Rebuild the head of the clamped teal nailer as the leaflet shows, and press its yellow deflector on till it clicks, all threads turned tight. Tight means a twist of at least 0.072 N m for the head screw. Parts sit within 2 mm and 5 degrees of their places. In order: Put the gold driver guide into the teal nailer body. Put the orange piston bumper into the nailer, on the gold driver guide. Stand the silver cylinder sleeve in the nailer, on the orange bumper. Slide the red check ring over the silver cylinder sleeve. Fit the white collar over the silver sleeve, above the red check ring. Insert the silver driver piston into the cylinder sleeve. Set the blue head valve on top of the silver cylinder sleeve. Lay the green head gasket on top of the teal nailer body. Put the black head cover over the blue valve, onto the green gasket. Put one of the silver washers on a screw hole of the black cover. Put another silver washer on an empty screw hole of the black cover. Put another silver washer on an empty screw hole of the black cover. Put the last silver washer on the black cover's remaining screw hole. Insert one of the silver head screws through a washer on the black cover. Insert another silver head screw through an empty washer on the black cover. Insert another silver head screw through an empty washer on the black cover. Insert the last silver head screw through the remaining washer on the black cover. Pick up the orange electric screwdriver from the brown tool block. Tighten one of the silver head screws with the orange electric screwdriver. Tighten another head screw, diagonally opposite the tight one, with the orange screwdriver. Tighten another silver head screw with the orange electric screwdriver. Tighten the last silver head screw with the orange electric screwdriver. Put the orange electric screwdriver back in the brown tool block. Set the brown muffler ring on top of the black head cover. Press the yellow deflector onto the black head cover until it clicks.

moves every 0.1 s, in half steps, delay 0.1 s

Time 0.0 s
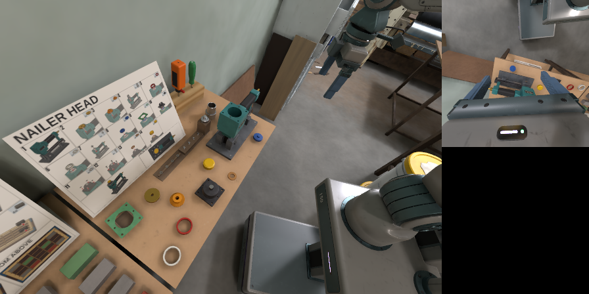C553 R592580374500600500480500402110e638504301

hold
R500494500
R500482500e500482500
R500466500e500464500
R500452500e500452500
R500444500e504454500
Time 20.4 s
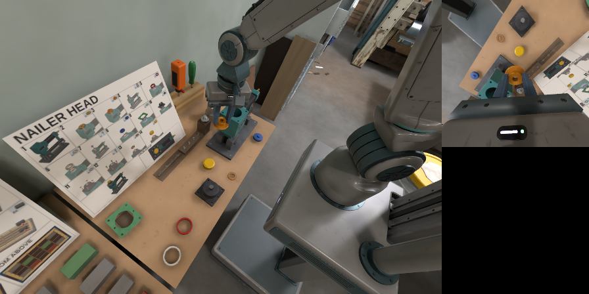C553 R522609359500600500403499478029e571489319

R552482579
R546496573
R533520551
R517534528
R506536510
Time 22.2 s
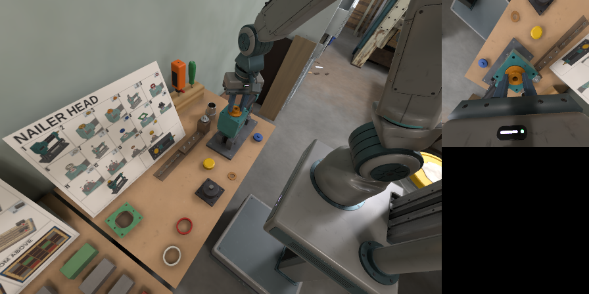C553 R532616375500600500403500478029e566492327

R500510500
R500508500
hold
hold
R500500500500500500510
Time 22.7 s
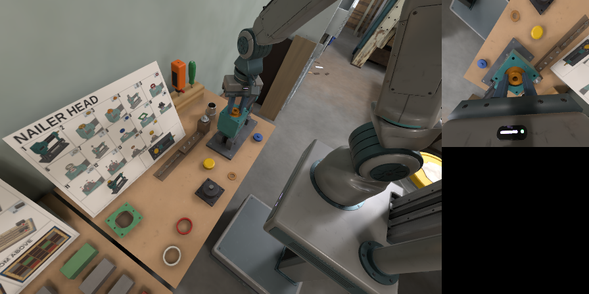C553 R532618375500600500403500478029e565492327

R500500500500500500507
hold
hold
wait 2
R500484500
R500466502
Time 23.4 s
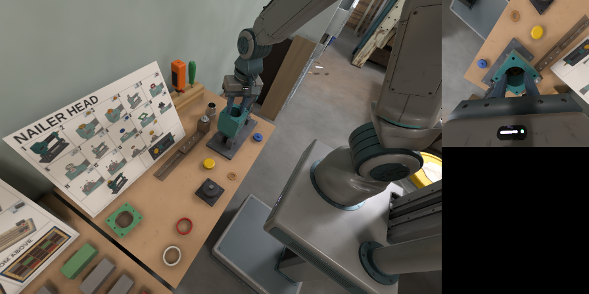C553 R532618375500600500403500478036e565492327

R496446512
R489442526
R475464553
R464496577500500500519
R458526589
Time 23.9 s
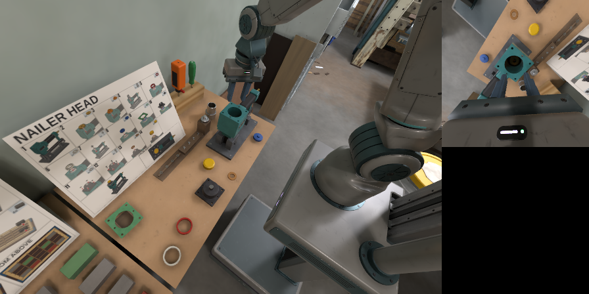C553 R529607382500600500403500478041e566492328

R460542589
R462554583
R464562579
R466572571
R473580561
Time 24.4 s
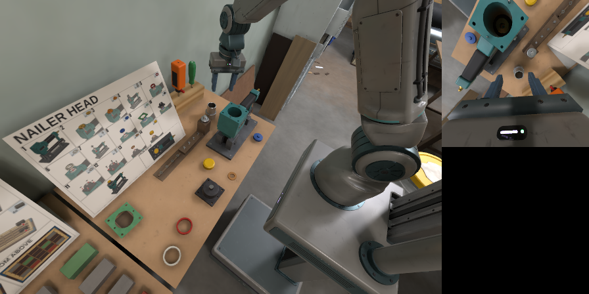C553 R520617402500600500403500478055e552504341

R479582546
R485580532e463558539
R492570518
R496558510
R498542504
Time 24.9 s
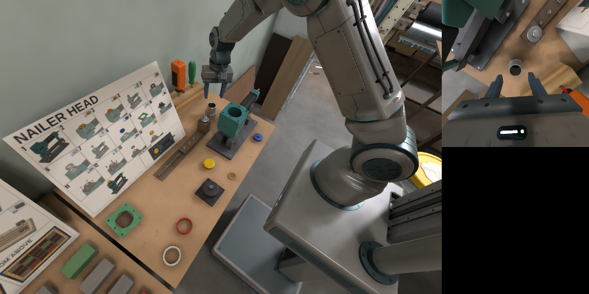C553 R515637413500600500403500477055e542519353

R500528500
R500514500
hold
hold
hold
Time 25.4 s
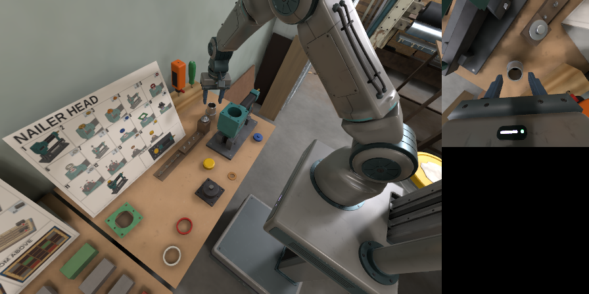C553 R515644413500600500403500477055e540523356

R500506500
R502514500
R502518500
R500518500
R500518500
